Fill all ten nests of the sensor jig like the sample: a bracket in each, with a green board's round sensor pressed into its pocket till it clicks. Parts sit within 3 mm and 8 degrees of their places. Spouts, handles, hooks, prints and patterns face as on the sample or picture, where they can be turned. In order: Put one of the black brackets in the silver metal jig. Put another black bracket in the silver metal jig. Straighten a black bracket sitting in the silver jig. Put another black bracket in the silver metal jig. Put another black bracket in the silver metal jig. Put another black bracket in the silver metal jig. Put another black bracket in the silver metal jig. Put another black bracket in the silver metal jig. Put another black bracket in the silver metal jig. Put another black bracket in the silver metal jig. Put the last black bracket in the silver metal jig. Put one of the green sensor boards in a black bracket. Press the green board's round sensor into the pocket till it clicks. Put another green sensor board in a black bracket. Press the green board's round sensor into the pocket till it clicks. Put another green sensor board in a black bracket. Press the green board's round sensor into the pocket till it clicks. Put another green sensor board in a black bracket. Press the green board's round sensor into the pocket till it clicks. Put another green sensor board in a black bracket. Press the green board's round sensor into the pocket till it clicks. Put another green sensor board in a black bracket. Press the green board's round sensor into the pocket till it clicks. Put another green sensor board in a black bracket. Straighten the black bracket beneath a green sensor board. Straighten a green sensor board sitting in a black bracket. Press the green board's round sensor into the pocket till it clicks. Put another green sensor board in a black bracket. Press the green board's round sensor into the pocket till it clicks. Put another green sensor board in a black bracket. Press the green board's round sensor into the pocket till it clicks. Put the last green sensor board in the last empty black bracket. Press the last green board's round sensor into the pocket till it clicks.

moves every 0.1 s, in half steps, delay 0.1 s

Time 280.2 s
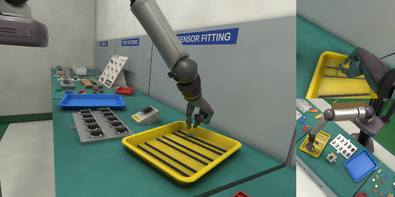C514 R547562413489598514590504542003t515533625i516560626m506543574r490540566l479540559e474442398

hold
R496498501
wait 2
R494514507
R492530512
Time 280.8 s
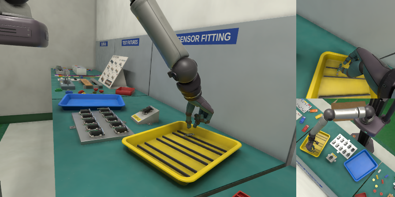C514 R547562413489598514590504542003t515533625i516560626m506543574r490540566l479540559e474442398

R492542512
R494538507
R496524501
hold
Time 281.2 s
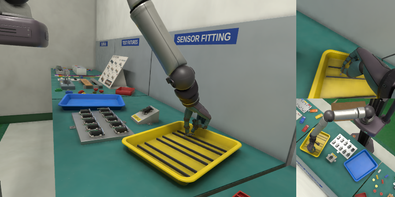C514 R546569415489598514590504542003t515534625i516560626m506543574r490540566l479540559e475447398

R498502501
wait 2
Rt500506500i501495500
hold
Rt500506500i501494500
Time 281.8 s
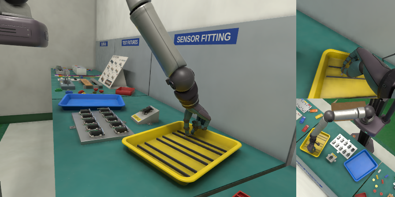C514 R546569415489598514590504542002t515534625i516559626m506543574r490540566l479540559e475448398

Rt500500499i500494499
Rt500505499i500496499
Rt501510497i501493497m500500498r500500498l500500499
Ri501493497m500500497r500500497l500500497
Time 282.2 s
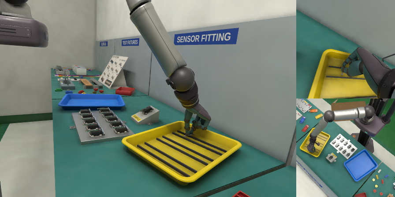C514 R546569415489598514590504542000t515536625i516554626m506543574r490540566l479540559e475447398

Rt501509497m500500497
R497498499t500509497i501493497m500500497r500500497l500500498
R497492499t501510497i502491497m500500497r500500497l500500498
R498482501t501511496i502490496m500500497l500501498
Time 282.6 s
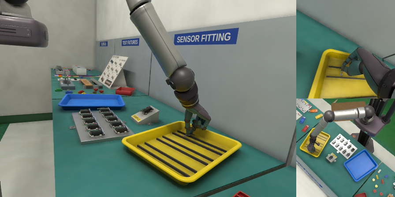C514 R546569415489598514590504542000t515540624i516554625m506544571r490540563l479540557e475448398

R498470501t501512496i502489496m500500497r500500497l501501498
R498468501t501510496i501491496m500500497l501501498
Rt500506498i500495498m500500497r500501497l500501498
Rt501505498i500496498m500501498
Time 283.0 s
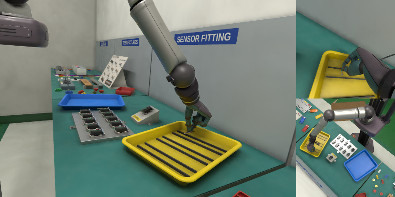C514 R546565415489598514590504542000t515540624i517554625m507544567r490540559l479541554e474443398

Rr500502499
Rl500499500
Ri501495499m500500501r500501501
R496494501
